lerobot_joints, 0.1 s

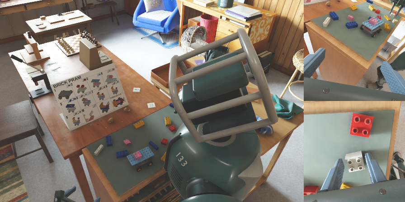R joints 54 115 -139 110 -129 9 -29, -12 -517 36, 0 0 -100, -77 63 0, 43. L joints 57 19 -75 55 129 -69 84, 485 -21 149, -30 -84 -45, -94 34 0, 110. Torso joints 461. Base. Camera 169 450 1055, 6 -77 -64, -100 -7 -1
{"right_j1.pos": 54.4, "right_j2.pos": 114.6, "right_j3.pos": -139.2, "right_j4.pos": 110.3, "right_j5.pos": -129.4, "right_j6.pos": 9.5, "right_j7.pos": -29.4, "right_grip.pos": 39, "left_j1.pos": 57.1, "left_j2.pos": 18.6, "left_j3.pos": -75.1, "left_j4.pos": 55.2, "left_j5.pos": 128.9, "left_j6.pos": -69.1, "left_j7.pos": 83.6, "left_grip.pos": 100, "t1.pos": 460.8, "forward.pos": 0.0, "left.pos": 0.0, "turn_left.pos": 0.0}

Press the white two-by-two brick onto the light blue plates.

{"right_j1.pos": 56.0, "right_j2.pos": 114.3, "right_j3.pos": -140.6, "right_j4.pos": 109.7, "right_j5.pos": -129.9, "right_j6.pos": 9.6, "right_j7.pos": -29.0, "right_grip.pos": 39, "left_j1.pos": 57.1, "left_j2.pos": 18.6, "left_j3.pos": -75.1, "left_j4.pos": 55.2, "left_j5.pos": 128.9, "left_j6.pos": -69.1, "left_j7.pos": 83.6, "left_grip.pos": 100, "t1.pos": 460.8, "forward.pos": 0.0, "left.pos": 0.0, "turn_left.pos": 0.0}
